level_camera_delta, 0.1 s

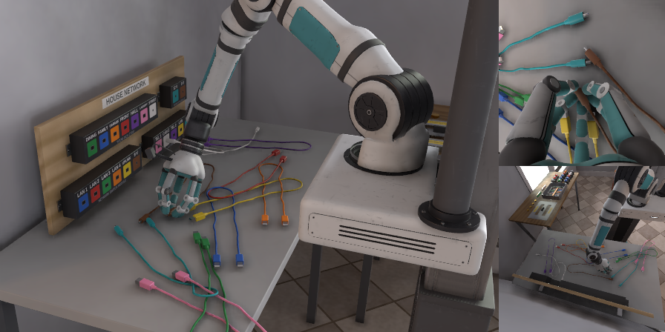R -175 685 1231, -27 84 -47, 42 54 73, 24, tips 0 -23 147, 14 -4 148, 11 15 147, -11 15 147, -16 -5 147. Base. Camera 707, 1 41 91, 100 -3 0

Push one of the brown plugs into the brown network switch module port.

R500501500498500501496t500504500i494501499m497497500r503497500l505501500 B500500500
